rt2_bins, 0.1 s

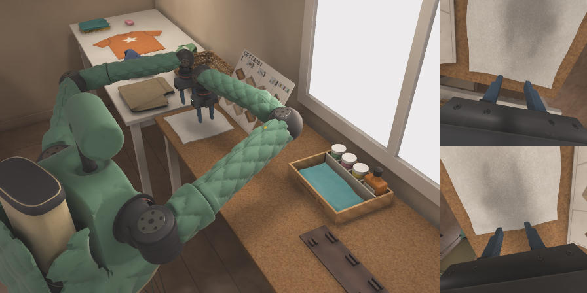R 735 180 80, 0 0 -100, 92 -38 0, 45. L 806 353 81, 0 0 -100, -92 38 0, 46. Base. Camera -388 -909 1057, 60 54 -59, 65 -76 -4

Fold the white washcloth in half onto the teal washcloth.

0 128 127 119 130 129 128 150 128 127 118 128 128 128 149 128 128 128
